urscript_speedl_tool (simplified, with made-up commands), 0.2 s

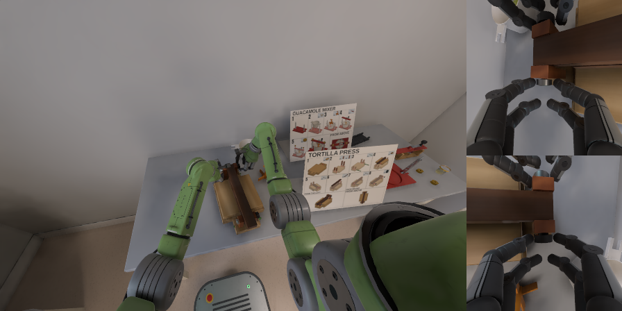R 46 636 515, -34 94 8, -29 -19 94, 30, tips 18 -24 147, 18 22 147, -18 13 144, -18 -12 144. L -80 639 476, 15 80 58, 26 54 -80, 27, tips 18 21 147, 18 -21 147, -18 -12 144, -18 12 144. Base. Camera 730, 0 74 68, 100 0 0

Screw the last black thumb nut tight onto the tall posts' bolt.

right: speedl(in_tool([0.001, -0.002, -0.001, -1.24, 0.02, -0.38]), a=5)
right: rq_move(182)
right: set_thumb([0.000, 0.001, -0.005])
right: set_index([0.000, 0.004, -0.005])
right: set_middle([0.000, 0.028, 0.005])
right: set_ring([0.000, -0.030, 0.006])
left: speedl(in_tool([0.004, 0.004, 0.001, -1.29, 0.00, -0.43]), a=5)
left: rq_move(190)
left: set_thumb([0.000, 0.000, 0.000])
left: set_index([0.000, 0.000, 0.000])
left: set_middle([0.000, -0.027, 0.011])
left: set_ring([0.000, 0.027, 0.011])
set_base([0.000, 0.000, 0.00])
